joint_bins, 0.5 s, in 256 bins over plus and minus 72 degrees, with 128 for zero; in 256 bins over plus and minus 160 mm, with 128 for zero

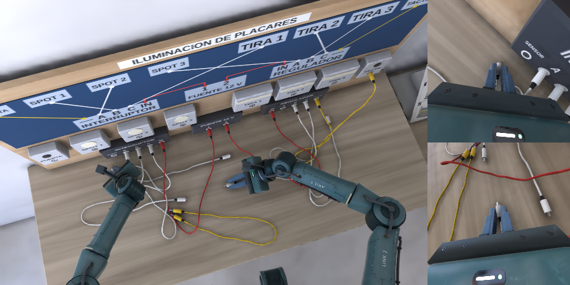R joints 72 38 -89 84 -65 48 -59, 520 -61 19, 4 70 -71, 100 -5 1, 11. L joints 89 34 -111 71 -124 60 86, 663 302 20, 52 31 -79, 52 -85 0, 11. Torso joints 349. Base. Camera 334 63 1269, 26 -8 -96, -27 -96 0

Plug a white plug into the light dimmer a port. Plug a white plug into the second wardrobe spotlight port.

130 129 128 130 127 127 132 0 129 129 128 130 127 129 128 1 128 128 128 128
